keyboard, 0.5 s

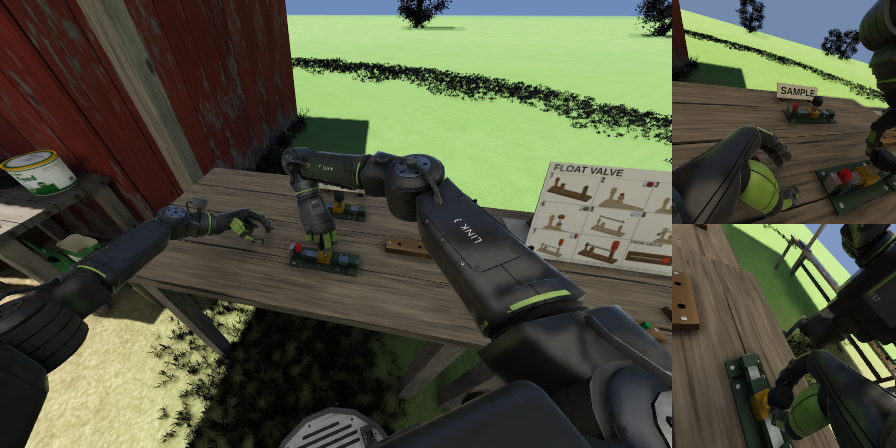R -33 457 411, -2 100 -2, 45 -1 -89, 26, tips 16 26 124, 24 67 125, 7 67 124, -10 43 56, -22 42 51. L -214 480 467, 76 64 -15, -20 1 -98, 34, tips 15 -22 124, 24 -72 126, 6 -72 126, -10 -41 66, -21 -40 60. Base. Head -18 43. Camera 537, 0 68 73, 100 0 0

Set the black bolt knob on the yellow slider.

R> d1 r1 s1 e36 x14 L> d1
